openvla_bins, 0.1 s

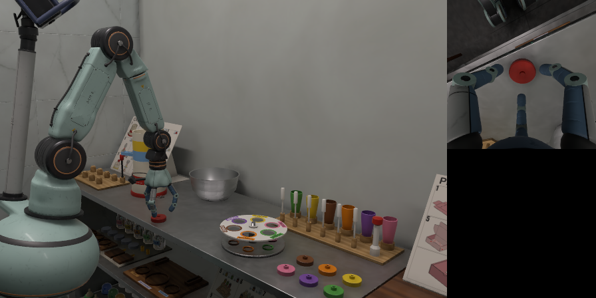R -230 213 1531, -1 98 20, 20 -20 96, 70, tips 0 -43 147, 37 21 147, -37 22 147. Base. Camera 567, 1 -98 -20

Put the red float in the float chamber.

128 134 130 128 128 128 126 128 128 128 128 128 128 128 128 128 128 128 128
